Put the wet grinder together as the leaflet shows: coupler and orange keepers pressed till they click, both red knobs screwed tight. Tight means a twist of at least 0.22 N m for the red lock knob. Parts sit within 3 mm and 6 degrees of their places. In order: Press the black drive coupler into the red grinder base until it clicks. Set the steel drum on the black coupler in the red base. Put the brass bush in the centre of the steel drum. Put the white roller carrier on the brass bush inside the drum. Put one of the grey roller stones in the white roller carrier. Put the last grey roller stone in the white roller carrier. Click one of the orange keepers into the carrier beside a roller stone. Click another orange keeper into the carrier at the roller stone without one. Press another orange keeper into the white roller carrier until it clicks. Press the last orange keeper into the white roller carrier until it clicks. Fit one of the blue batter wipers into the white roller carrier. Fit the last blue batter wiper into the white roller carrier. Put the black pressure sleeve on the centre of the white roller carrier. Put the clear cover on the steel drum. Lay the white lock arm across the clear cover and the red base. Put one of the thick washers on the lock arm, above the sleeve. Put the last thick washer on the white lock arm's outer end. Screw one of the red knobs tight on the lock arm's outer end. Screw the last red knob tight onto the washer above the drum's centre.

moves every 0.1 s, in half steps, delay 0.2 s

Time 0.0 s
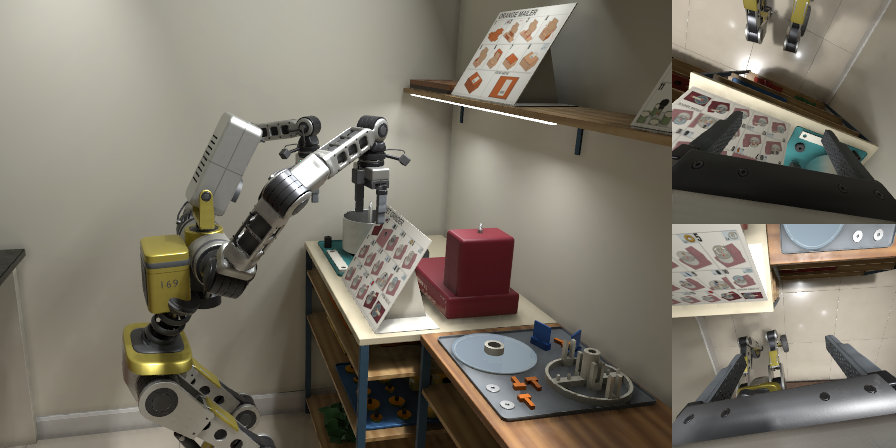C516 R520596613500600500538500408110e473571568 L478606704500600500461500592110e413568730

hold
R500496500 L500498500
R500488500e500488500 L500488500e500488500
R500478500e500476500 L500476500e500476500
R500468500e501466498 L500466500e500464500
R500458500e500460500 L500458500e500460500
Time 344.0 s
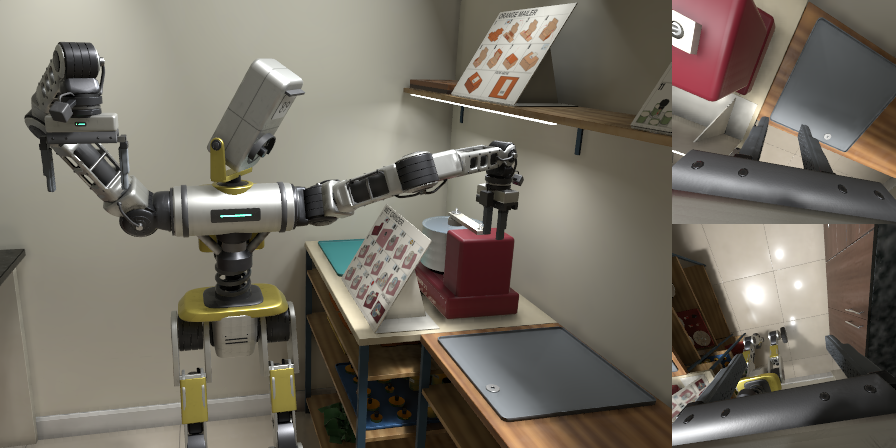C516 R390558511500600500403500475110e352534564 L603612631499600500543500410042e545562588

hold
R500500500
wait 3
L496512482500504500506
L494526460500508500500
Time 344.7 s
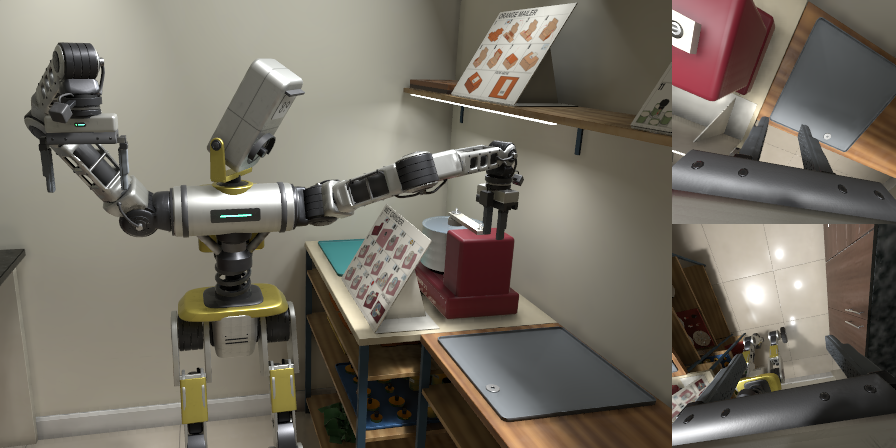C516 R390558510500600500403500475110e352534564 L603612630499600500543500410042e545562588

L490542436500512500500
L488554422500516500500
L486566408500520500500
L485572400500522500500
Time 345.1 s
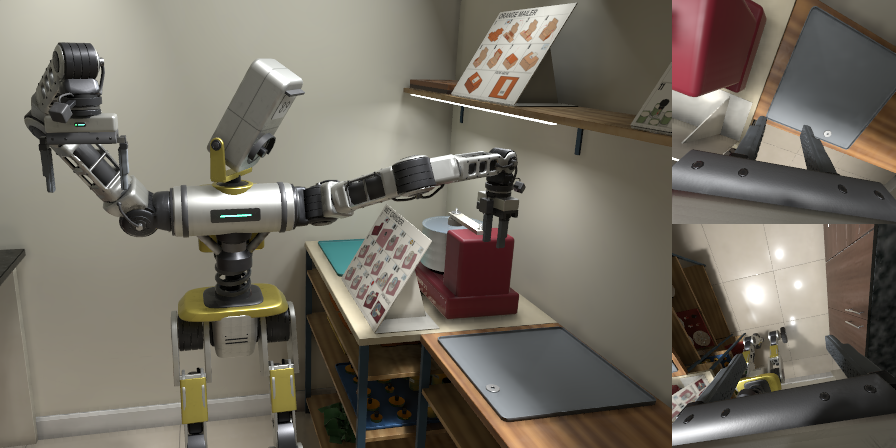C516 R390558510500600500403500475110e352534564 L602619621499600500537500407048e541565580

L484576396500524500500
L484578396500522500500
L485582398500522500500
L485582400499522498500
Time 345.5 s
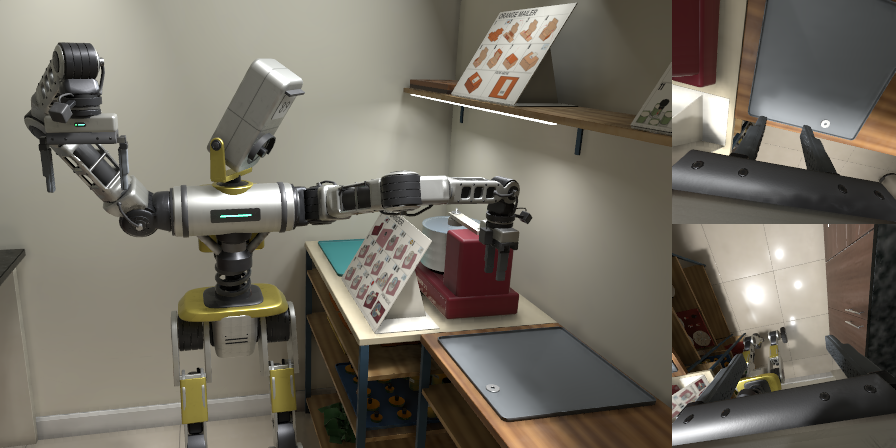C516 R390558510500600500403500475110e352534564 L599634599499600500521500402048e532573569

L486582402497522499500
L485582406498520501500
L486574416500518500500
L490564430500516500500
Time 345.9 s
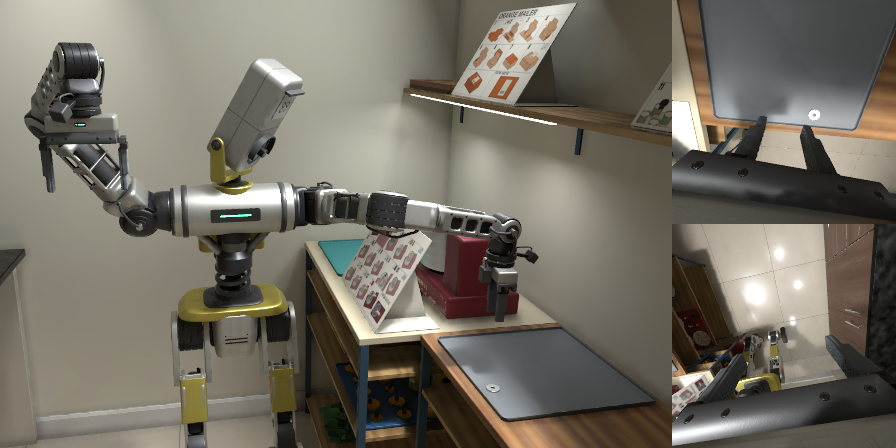C516 R390558510500600500403500475110e352534564 L595652578500600500505500400048e526583563

L492548448499512498500
L495534464499508498500
L497522476498506501500
L499512484
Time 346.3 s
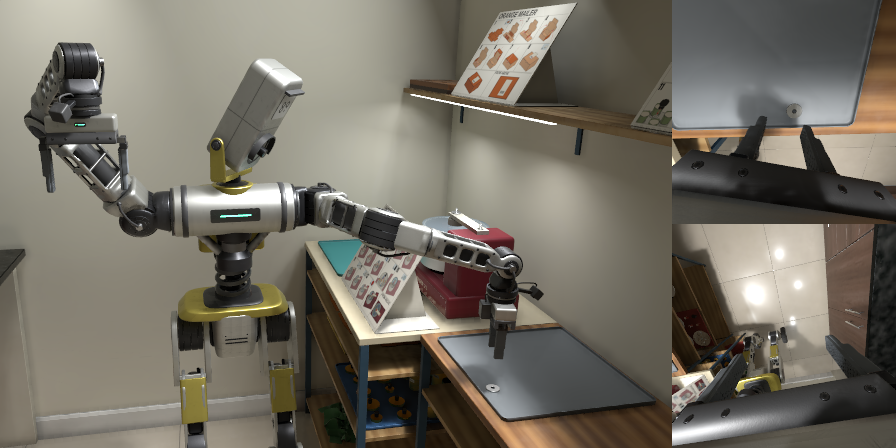C516 R390558510500600500403500475110e352534564 L593665565500600500495500400048e524590561

L500506494500502500500
L499502498
hold
hold
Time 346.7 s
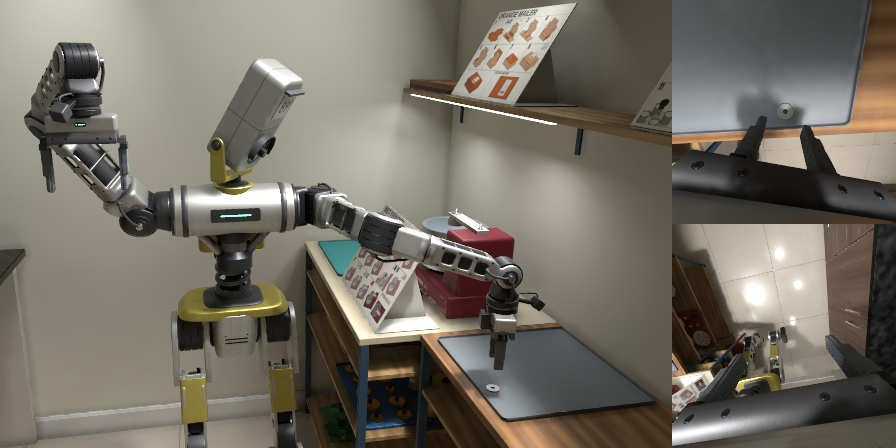C516 R390558510500600500403500475110e352534564 L593667562500600500492500400048e524591561

hold
L500518500500492500500
L499538498500486500500
L499552498500480500500
L501556497499478498500
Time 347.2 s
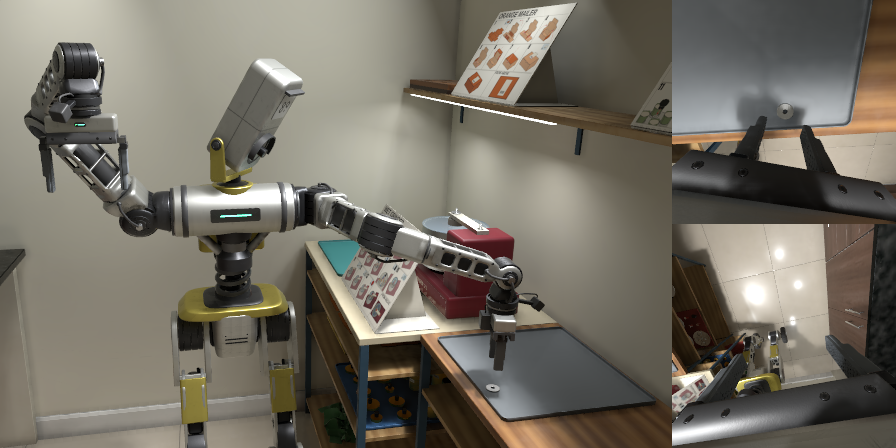C516 R390558510500600500403500475110e352534564 L593670562500600500496500400048e524594561

L502550499499484498500
L499538498500490500500
L500524500
L500516500
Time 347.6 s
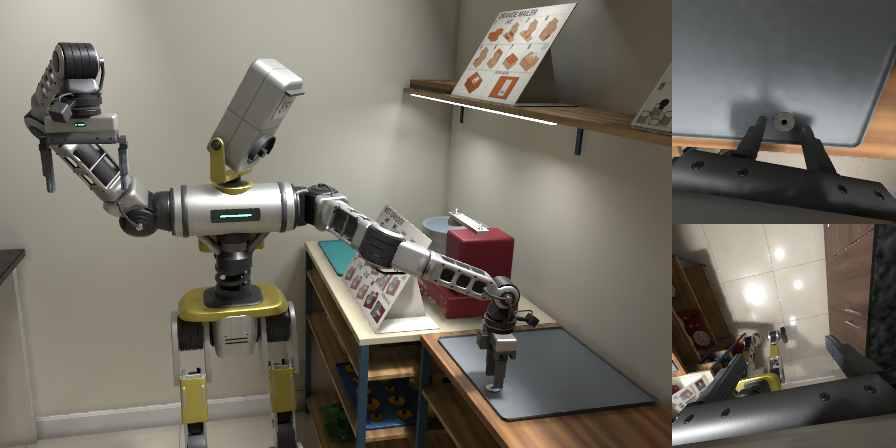C516 R390558510500600500403500475110e352534564 L593680561500600500509500400048e526600562

hold
hold
hold
L500500500500500500460
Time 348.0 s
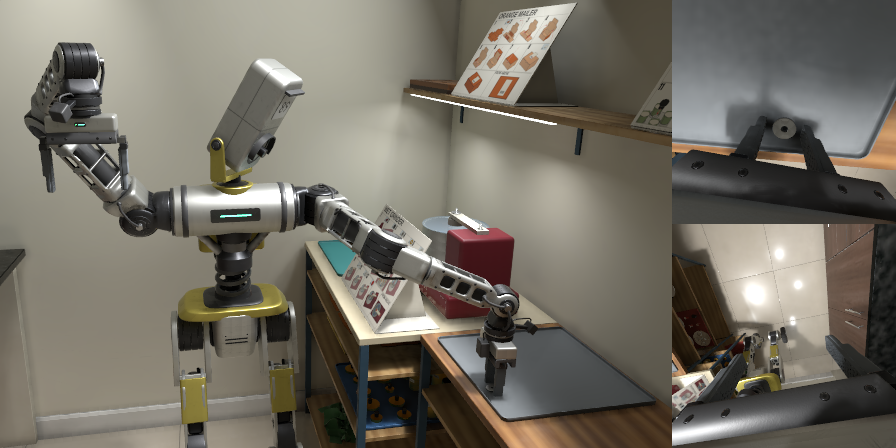C516 R390558510500600500403500475110e352534564 L593683561500600500510500400048e526601563

L500500500500500500460
L500500500500500500460
L500500500500500500490
L500500500500500500490
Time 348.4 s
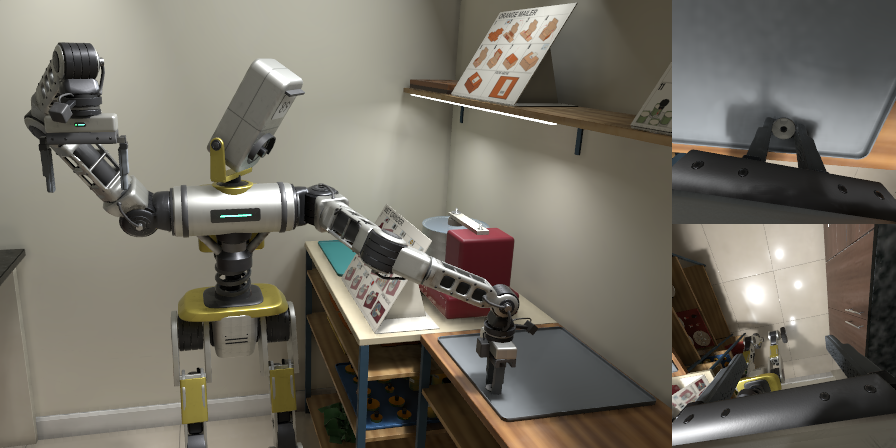C516 R390558510500600500403500475110e352534564 L593683561500600500510500400030e526601563

L500500500500500500490
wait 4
L501478504
L504458511500498500500
L511442534500492500500
L519438561500486500500
L526430584500480500500
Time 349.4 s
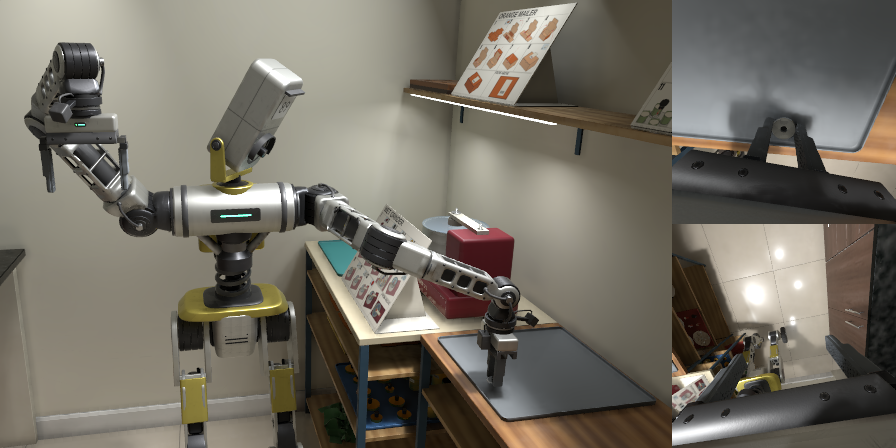C516 R390558510500600500403500475110e352534564 L594676564500600500512500401030e526597562

L529426593500478500500
L531426597500478500500
L531426599500478500500
L529426600501478502500
